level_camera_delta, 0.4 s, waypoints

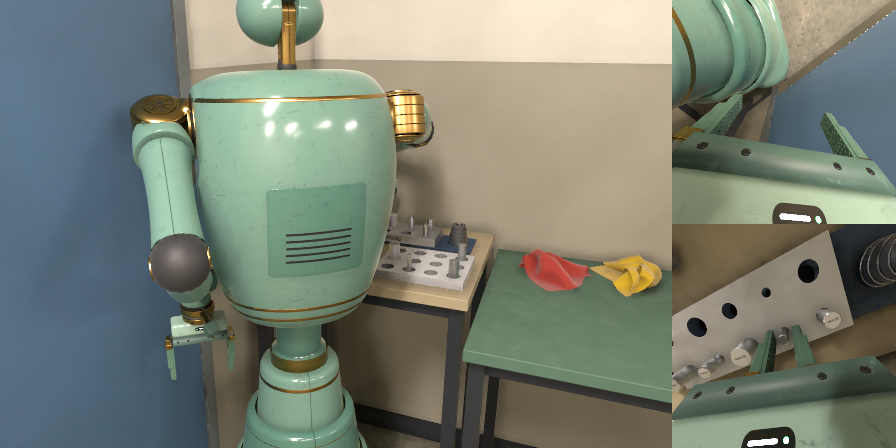R 125 539 1721, -11 98 -17, -83 0 55, 24. L -287 673 1049, 0 100 0, -95 0 -31, 110. Base. Camera 1448, 0 31 95, 100 0 0

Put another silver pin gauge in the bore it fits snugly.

R504455483501500499500 L500500500
